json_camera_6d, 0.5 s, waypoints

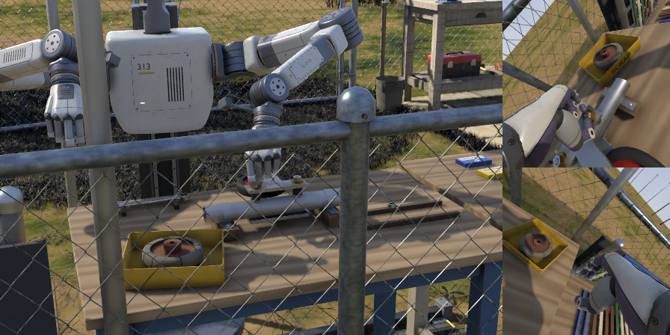R -363 -37 1502, 2 95 31, 17 31 -94, 45, tips 15 17 124, 24 76 126, 6 77 125, -10 40 66, -21 39 59. L 13 43 1619, 3 95 32, 18 -32 93, 5, tips 17 -33 106, 18 -61 108, 6 -44 64, -10 -41 57, -22 -40 52. Base. Camera 651, -2 -95 -31
{"right": {"position": [-0.363, -0.037, 1.502], "rotation": [0.985, -0.074, 0.153, 0.169, 0.305, -0.937], "gripper": 0.045, "thumb": [0.015, 0.017, 0.124], "index": [0.024, 0.076, 0.126], "middle": [0.006, 0.077, 0.125], "ring": [-0.010, 0.040, 0.066], "little": [-0.021, 0.039, 0.059]}, "left": {"position": [0.013, 0.043, 1.619], "rotation": [-0.983, -0.033, 0.182, 0.183, -0.316, 0.931], "gripper": 0.005, "thumb": [0.017, -0.033, 0.106], "index": [0.018, -0.061, 0.108], "middle": [0.006, -0.044, 0.064], "ring": [-0.010, -0.041, 0.057], "little": [-0.022, -0.040, 0.052]}, "base": [0.000, 0.000, 0.000]}

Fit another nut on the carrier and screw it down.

{"right": {"position": [-0.363, -0.037, 1.502], "rotation": [0.984, -0.073, 0.160, 0.175, 0.309, -0.935], "gripper": 0.045, "thumb": [0.015, 0.017, 0.124], "index": [0.024, 0.076, 0.126], "middle": [0.006, 0.077, 0.125], "ring": [-0.010, 0.040, 0.065], "little": [-0.021, 0.039, 0.058]}, "left": {"position": [0.011, 0.043, 1.617], "rotation": [-0.613, -0.234, 0.755, 0.790, -0.210, 0.576], "gripper": 0.000, "thumb": [0.018, -0.039, 0.104], "index": [0.019, -0.053, 0.105], "middle": [0.006, -0.045, 0.064], "ring": [-0.010, -0.041, 0.057], "little": [-0.022, -0.041, 0.051]}, "base": [0.000, 0.000, 0.000]}
